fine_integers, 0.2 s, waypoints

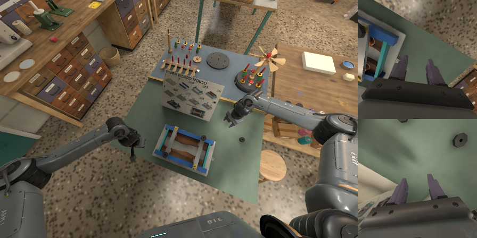R 444 -410 932, 0 1 -100, -96 -27 0, 50. L 400 194 952, 0 0 -100, 26 97 0, 46. Base. Head -12 67. Camera 217 -12 1706, 38 -8 -92, -20 -98 0
44354,-41015,93221,-24988,18993,97,4970,40040,19390,95207,4061,31145,-69,4646,0,0,0,-2017,11697

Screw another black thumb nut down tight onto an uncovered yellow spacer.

45372,-43978,92821,-26448,16840,-22,4970,40015,19412,95205,4111,31147,-69,4646,26,29,-1,-2025,11696
